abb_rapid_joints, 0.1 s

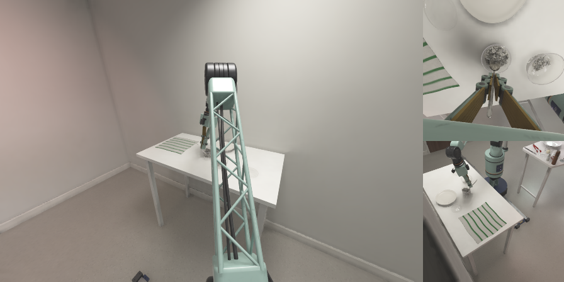R joints 57 43 69 13 76 -127, 566 -706 1010, 11 23 -97, -91 41 0, 6. Torso joints 8. Base. Camera 25 129 1474, 45 -80 -39, -87 -49 0
MoveAbsJ [57.5,43.4,69.4,12.8,75.8,-127.1], vmax, fine, tool0;
g_MoveTo 5.7;
Set_torso [8.2];
Set_base [0.0,0.0,0.0];

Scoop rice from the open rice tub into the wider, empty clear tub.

MoveAbsJ [54.0,40.2,75.4,3.8,66.6,-121.2], vmax, fine, tool0;
g_MoveTo 0.0;
Set_base [0.1,0.0,0.0];
